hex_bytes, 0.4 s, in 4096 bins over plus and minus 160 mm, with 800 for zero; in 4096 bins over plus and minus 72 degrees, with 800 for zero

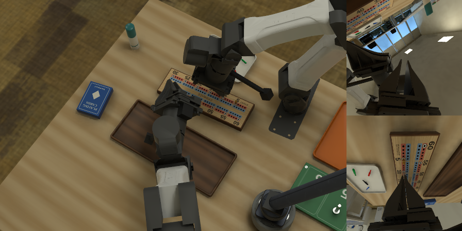R 18 1231 666, -27 96 10, -31 1 -95, 3. L -107 1131 641, 16 0 99, -75 -65 12, 13. Camera 2055, -8 89 44, 100 9 0

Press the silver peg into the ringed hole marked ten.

810801837800800800FFF800800800800800800D24
